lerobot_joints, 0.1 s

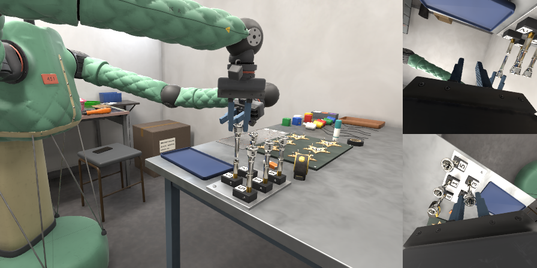R joints 109 42 -114 78 105 -82 118, 932 -349 970, 0 0 -100, -100 -6 0, 26. L joints 73 1 -57 43 124 -101 99, 898 -186 948, -64 -68 -36, 75 -66 -8, 28. Torso joints 573. Camera 926 -948 1106, -14 96 -26, 99 15 2
{"right_j1.pos": 108.7, "right_j2.pos": 41.8, "right_j3.pos": -113.6, "right_j4.pos": 77.7, "right_j5.pos": 105.4, "right_j6.pos": -82.4, "right_j7.pos": 118.4, "right_grip.pos": 23, "left_j1.pos": 73.2, "left_j2.pos": 0.8, "left_j3.pos": -57.2, "left_j4.pos": 43.4, "left_j5.pos": 124.0, "left_j6.pos": -100.6, "left_j7.pos": 99.3, "left_grip.pos": 26, "t1.pos": 573.2}

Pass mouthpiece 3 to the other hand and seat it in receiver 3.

{"right_j1.pos": 108.5, "right_j2.pos": 41.9, "right_j3.pos": -113.6, "right_j4.pos": 77.8, "right_j5.pos": 105.3, "right_j6.pos": -82.2, "right_j7.pos": 118.5, "right_grip.pos": 0, "left_j1.pos": 73.2, "left_j2.pos": 0.9, "left_j3.pos": -57.2, "left_j4.pos": 43.7, "left_j5.pos": 124.0, "left_j6.pos": -100.6, "left_j7.pos": 99.4, "left_grip.pos": 26, "t1.pos": 573.1}
